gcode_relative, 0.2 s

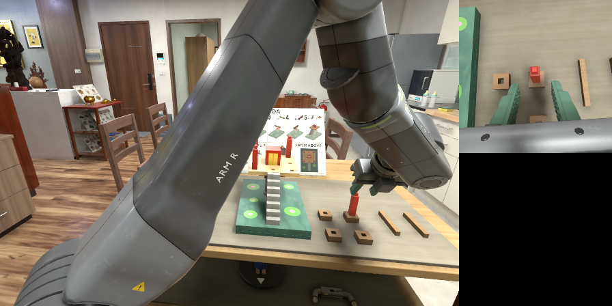R 491 -476 991, 57 0 -82, 1 -100 0, 40. Base. Camera -97 -183 1299, 93 11 -34, 11 -99 0

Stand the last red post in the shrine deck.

G91 G1 X13.0 Y0.6 Z-16.9 A0.1 B0.0 C-1.0 S39.9
